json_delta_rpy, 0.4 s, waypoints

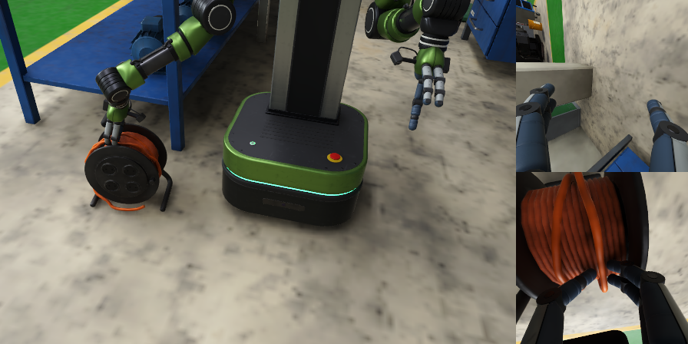R 268 -558 252, 12 -19 -97, 99 12 10, 14, tips 0 -16 145, 12 15 147, -12 15 146. L 429 280 604, 77 0 -64, -64 0 -77, 126, tips 0 75 145, 12 -74 147, -12 -74 147. Camera 1296 75 1042, -78 -13 -61, -21 98 7

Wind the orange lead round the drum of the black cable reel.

{"right": {"position": {"x": -0.1, "y": 0.2, "z": -0.3}, "rotation": {"roll": -0.1, "pitch": -0.1, "yaw": 0.0}, "grip": 0.00, "thumb": {"thumb_x": 0.0, "thumb_y": 8.4, "thumb_z": 0.4}, "index": {"index_x": 0.0, "index_y": -7.6, "index_z": 0.3}, "middle": {"middle_x": 0.0, "middle_y": -6.4, "middle_z": 0.4}}, "left": {"position": {"x": 0.6, "y": 0.3, "z": 0.2}}}
